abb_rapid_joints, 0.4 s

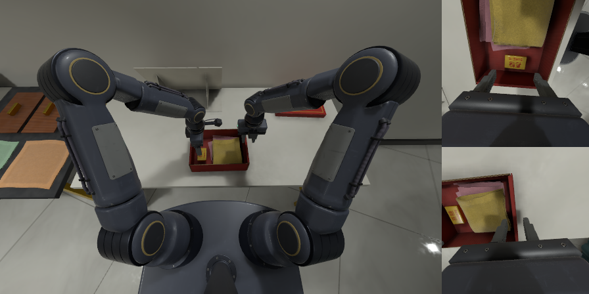R joints -7 41 6 105 -36 44 39, 451 -123 132, 0 0 -100, 3 -100 0, 34. L joints -7 45 11 107 -42 43 -38, 437 96 117, 0 0 -100, -100 -4 0, 82. Torso joints 562. Base. Head 0 60. Camera 40 0 779, 50 0 -87, 0 -100 0
T_ROB_R: MoveAbsJ [-7.2,41.5,6.3,104.8,-35.8,44.0,38.7], vmax, fine, tool0;
T_ROB_R: g_MoveTo 34.0;
T_ROB_L: MoveAbsJ [-6.9,44.5,10.9,106.6,-41.9,42.9,-38.4], vmax, fine, tool0;
T_ROB_L: g_MoveTo 82.3;
Set_torso [561.6];
Set_base [0.0,0.0,0.0];
Set_head [0.0,59.9];

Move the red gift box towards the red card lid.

T_ROB_R: MoveAbsJ [-7.1,41.5,6.3,104.7,-35.7,44.2,38.6], vmax, fine, tool0;
T_ROB_R: g_MoveTo 31.0;
T_ROB_L: MoveAbsJ [-7.5,44.4,9.4,106.5,-40.7,42.3,-33.7], vmax, fine, tool0;
T_ROB_L: g_MoveTo 79.3;
Set_base [0.1,-0.1,0.0];
Set_head [0.0,59.8];
